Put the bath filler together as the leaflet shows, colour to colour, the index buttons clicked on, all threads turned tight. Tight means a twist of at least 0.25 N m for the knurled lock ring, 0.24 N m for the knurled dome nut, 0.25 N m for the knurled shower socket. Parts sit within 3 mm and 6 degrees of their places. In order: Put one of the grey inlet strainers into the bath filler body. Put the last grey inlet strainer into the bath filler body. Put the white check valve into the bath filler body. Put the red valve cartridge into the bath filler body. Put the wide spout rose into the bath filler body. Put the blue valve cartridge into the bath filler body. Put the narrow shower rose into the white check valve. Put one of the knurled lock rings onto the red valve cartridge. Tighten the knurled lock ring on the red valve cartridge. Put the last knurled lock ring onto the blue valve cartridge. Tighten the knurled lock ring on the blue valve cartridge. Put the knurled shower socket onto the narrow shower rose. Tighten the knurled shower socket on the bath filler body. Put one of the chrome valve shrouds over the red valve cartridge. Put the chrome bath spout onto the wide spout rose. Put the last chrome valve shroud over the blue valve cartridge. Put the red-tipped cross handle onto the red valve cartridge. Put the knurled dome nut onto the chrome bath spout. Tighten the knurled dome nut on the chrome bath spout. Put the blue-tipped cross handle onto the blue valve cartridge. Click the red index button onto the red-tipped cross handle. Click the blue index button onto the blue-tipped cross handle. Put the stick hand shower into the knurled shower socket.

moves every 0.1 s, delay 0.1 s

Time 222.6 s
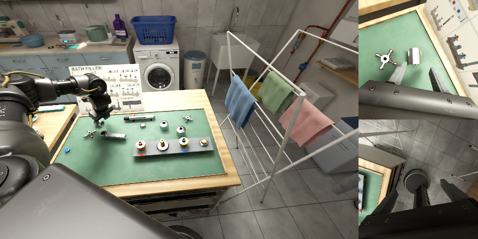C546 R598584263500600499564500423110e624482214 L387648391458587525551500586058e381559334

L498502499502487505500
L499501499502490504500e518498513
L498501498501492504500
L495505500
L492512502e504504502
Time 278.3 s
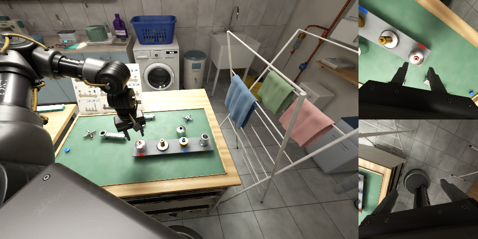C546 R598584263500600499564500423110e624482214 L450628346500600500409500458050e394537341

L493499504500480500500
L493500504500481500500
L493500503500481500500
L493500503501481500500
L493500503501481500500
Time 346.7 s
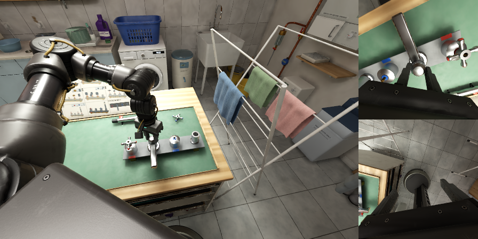C546 R598582263500600499564500423110e623482213 L468634345500600500409500542035e412542351

L500500500500502500490
L500500500500519500490e502497500
L500500500500541500500
L500500500500553500500
L500500500500556500500e501499500
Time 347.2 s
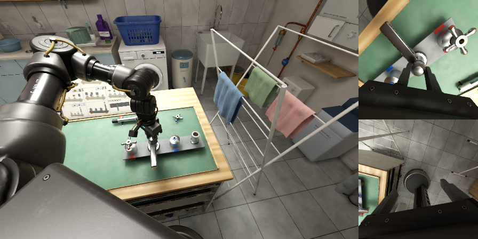C546 R598583263500600500564500423110e623482213 L468634345500600500432500573034e413542351

L500500500500557500500
L500500500500557500500e502497500
L500500500500557500500
L500500500500557500500
L500500500500557500500e501498500
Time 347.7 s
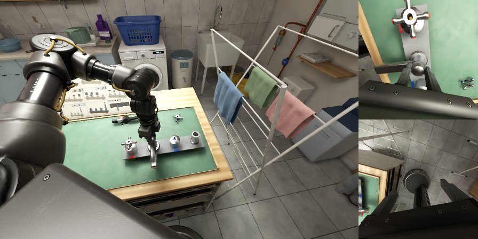C546 R598583263500600500564500423110e623482213 L468634345500600500529500596034e413541351

L500500500500557500500
L500500500500557500500
L500500500500557500500e500497500
L500500500500557500500
L500500500500556500500
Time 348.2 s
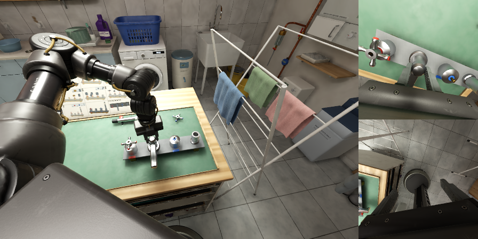C546 R598583263500600499564500423110e623482213 L468635345500600500597500522034e413540351

L500500500500556500500e502498500
L500500500500557500500
L500500500500557500500
L500500500500557500500e501498500
L500500500500557500500
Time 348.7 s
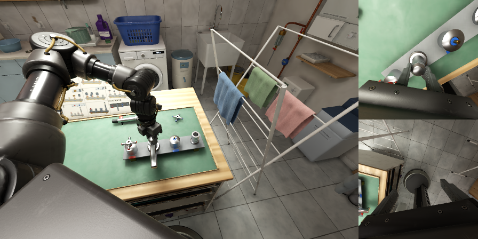C546 R598583263500600499564500423110e623482213 L468635345500600500569500428034e414540351

L500500500500558500500
L500500500500558500500e500497500
L500500500500557500500
L500500500500556500500
L500500500500557500500e501498500
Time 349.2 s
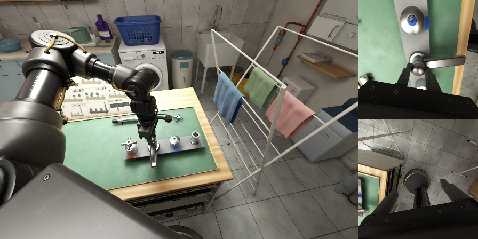C546 R598583263500600500564500423110e623482213 L468635345500600500472500404034e414539351

L500500500500557500500
L500500500500556500500
L500500500500557500500e501497500
L500500500500556500500
L500500500500538500500
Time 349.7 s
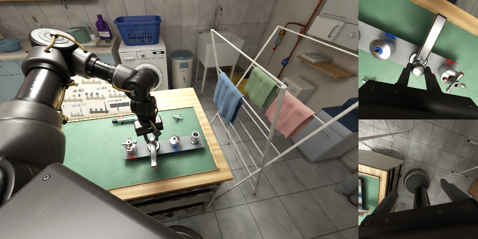C546 R598583263500600500564500423110e623482213 L468635345500600500403500476034e414538351

L500500500500516500500
hold
hold
L500500500500500500511
hold
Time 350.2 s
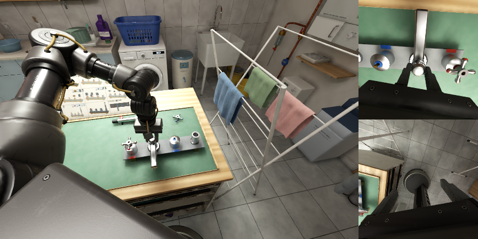C546 R598583263500600499564500423110e623482214 L468635345500600500400500500034e415538351

hold
hold
L500500500500498500500
L500500499500482500500
L500500499500462500500
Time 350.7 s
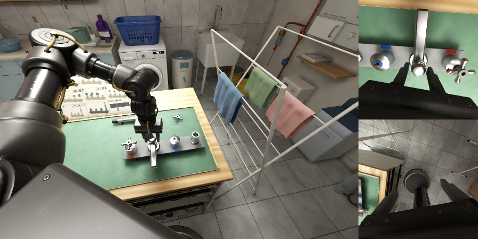C546 R598583263500600499564500423110e623482214 L468635345500600500400500496045e415538351

L500500500500450500500e499500500
L500500500500447500500
L500500500500446500500
L500500500500447500500e499501500
L500500500500446500500
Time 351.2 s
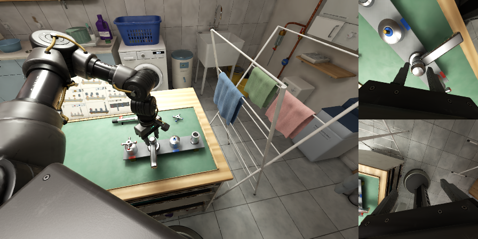C546 R598583263500600499564500423110e623482213 L468635345500600500442500418045e414539351

L500499500500446500500
L500500500500446500500e499500500
L500500500500446500500
L500500500501447500500
L500500500500447500500
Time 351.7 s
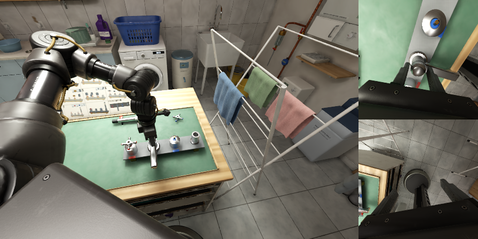C546 R598583263500600500564500423110e623482213 L468635345500600500537500407045e414539351

L499500500500447500500e499500500
L500500500500446500500
L501500500500447500500
L500500499500447500500e499501500
L500499500500446500500
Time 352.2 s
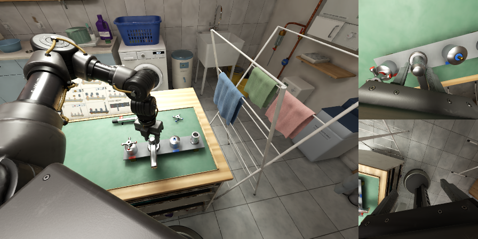C546 R598583263500600499564500423110e623482214 L468635345500600500598500479045e413541351

L500499500500447500500
L500500500500446500500e501501500
L500501500500446500500
L500500500500447500500
L500500499500447500500e500501500
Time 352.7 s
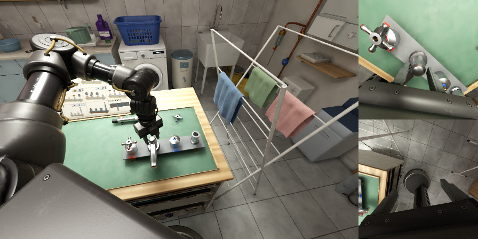C546 R598583263500600499564500423110e623482213 L468635345500600500572500570045e413541351

L500500500500447500500
L500499500500446500500
L500499500500446500500e500501500
L500500499500446500500
L500500500500447500500e498500501
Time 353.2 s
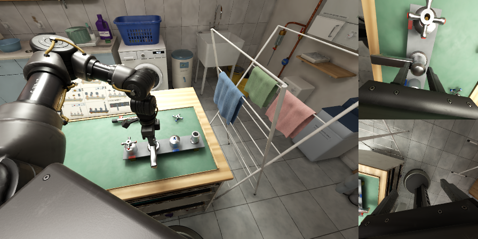C546 R598582263500600500564500423110e623482213 L468634345500600500482500598045e413541351

L500500500500448499500
L500501500500464499500
L500501500500484500500
hold
L500499500500500500460
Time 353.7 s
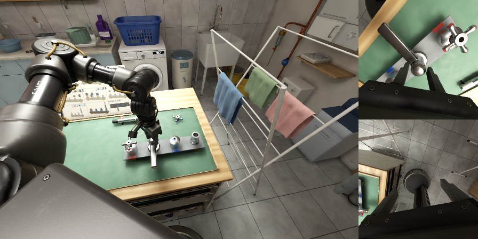C546 R598584263500600499564500423110e624482214 L468636345500600500428500569045e413544351

L500500500500501500460
L500500500500501500460
L499500500500500500462
L499500499500501500500
L499500499500518500500e502497499
